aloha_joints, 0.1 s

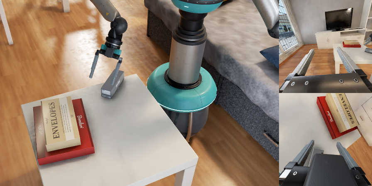R joints 19 72 -65 124 11 -60 64, 344 -294 574, 54 -14 -83, 10 -97 23, 80. L joints -9 34 51 82 114 -89 101, 347 416 775, 75 -65 -7, -66 -75 -1, 80. Torso joints 47. Camera 1265 128 1395, -72 -20 -67, -30 95 3
[-0.150, 0.586, 0.888, 1.427, 1.988, -1.556, 1.770, 1.00, 0.339, 1.259, -1.129, 2.164, 0.183, -1.054, 1.113, 1.00, 0.047]

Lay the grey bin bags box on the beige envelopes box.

[-0.150, 0.586, 0.888, 1.428, 1.987, -1.555, 1.771, 1.00, 0.215, 1.349, -1.134, 2.236, 0.147, -0.965, 1.307, 1.00, 0.047]
